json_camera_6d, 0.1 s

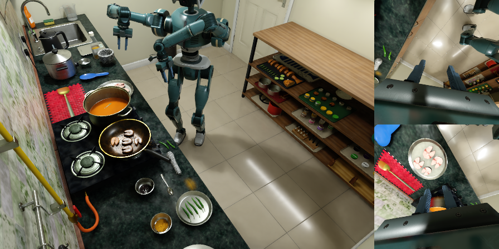R -406 -485 1546, -17 82 55, 98 8 19, 30. L -114 -290 1526, 21 77 60, 53 -61 59, 55. Base. Camera 1992, 0 -69 -72
{"right": {"position": [-0.406, -0.485, 1.546], "rotation": [-0.114, -0.572, 0.813, 0.978, 0.077, 0.192], "gripper": 0.030}, "left": {"position": [-0.114, -0.290, 1.526], "rotation": [-0.820, -0.198, 0.537, 0.533, -0.608, 0.589], "gripper": 0.055}, "base": [0.000, 0.000, 0.000]}

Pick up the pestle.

{"right": {"position": [-0.407, -0.485, 1.546], "rotation": [-0.114, -0.572, 0.812, 0.978, 0.077, 0.192], "gripper": 0.030}, "left": {"position": [-0.114, -0.290, 1.526], "rotation": [-0.820, -0.198, 0.537, 0.533, -0.608, 0.589], "gripper": 0.055}, "base": [0.021, 0.026, -0.023]}
